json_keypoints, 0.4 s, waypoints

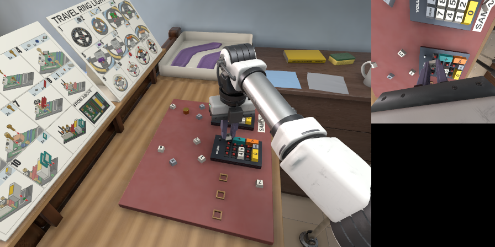R 637 16 947, 1 1 -100, -92 -39 -1, 15. Camera 606 467 1387, 25 -70 -67, -96 -28 -6
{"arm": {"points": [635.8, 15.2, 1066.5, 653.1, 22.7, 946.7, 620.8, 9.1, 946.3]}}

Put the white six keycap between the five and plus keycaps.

{"arm": {"points": [595.4, 21.6, 1060.0, 605.1, 22.1, 940.0, 585.0, 21.6, 940.0]}}
